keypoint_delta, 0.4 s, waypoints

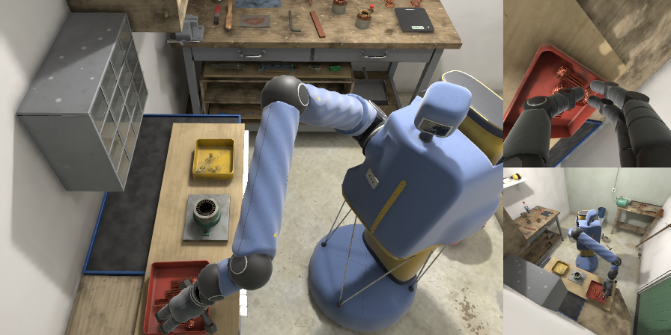R -201 1051 321, -47 88 -2, -72 -39 -58, 8, tips 0 -17 175, 15 15 176, -15 13 177. Camera 1143, 0 79 61, 100 0 0

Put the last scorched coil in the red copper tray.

R516476501523512519477487481t500481501i500518501m500521501
